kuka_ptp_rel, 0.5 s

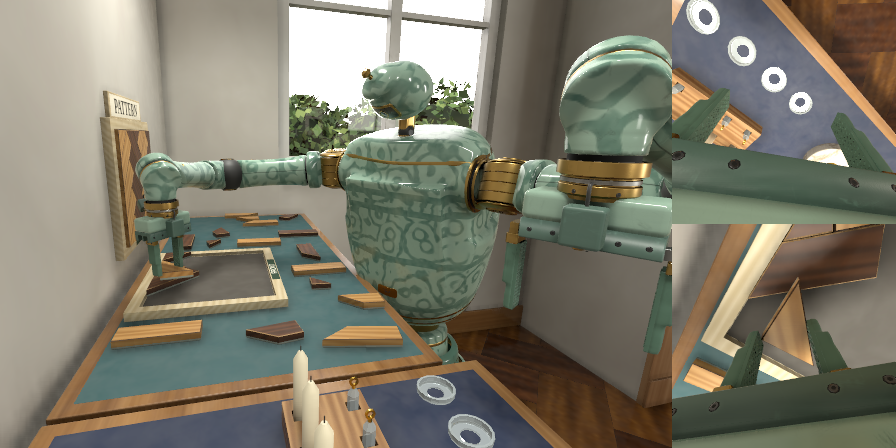R joints 96 48 -78 85 -135 119 66, 580 -310 81, -2 0 -100, -94 -33 2, 48. L joints 120 73 -86 94 152 -142 78, 482 456 213, -1 0 -100, 0 100 1, 110. Torso joints 212. Base. Camera 895 521 378, -70 -68 -23, -70 71 3

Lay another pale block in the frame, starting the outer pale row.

R: PTP_REL {A1 -0.04, A2 -10.55, A3 -0.59, A4 -14.06, A5 -1.09, A6 -1.99, A7 1.04}
R: GRIP(38.2)
